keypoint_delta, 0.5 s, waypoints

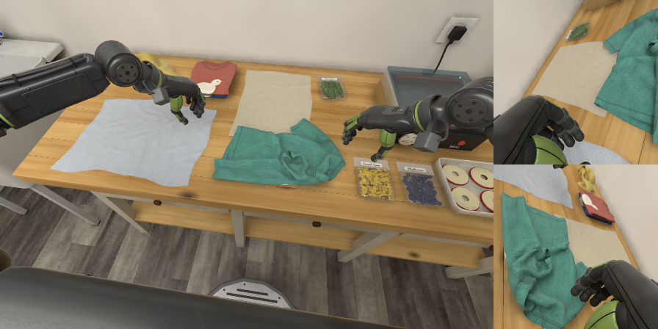R 273 440 339, 0 100 0, -69 0 73, 58, tips 15 9 125, 21 82 125, 4 83 125, -13 83 122, -28 80 110. L -151 452 456, 1 100 0, -73 1 -68, 26, tips 15 -26 124, 21 -66 125, 4 -67 125, -12 -67 122, -28 -69 110. Base. Head 8 56. Camera 1427, 0 83 55, 100 0 0

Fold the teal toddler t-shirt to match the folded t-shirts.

R469521497471500508532500491t500512499i500487499m500489500r500488500l500493500 L500500500t500500500i500500500m500500500r500500500l500500500 E499500
